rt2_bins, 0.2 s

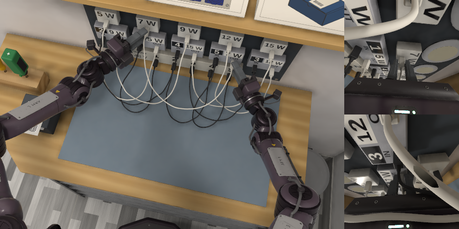R 748 -159 175, 82 57 0, 0 0 -100, 15. L 741 148 276, 82 -58 0, 0 0 100, 17. Base. Camera 148 -68 1202, 35 7 -93, 21 -98 0

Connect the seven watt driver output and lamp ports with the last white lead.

0 127 128 128 128 128 128 199 127 128 128 128 128 128 197 128 128 128
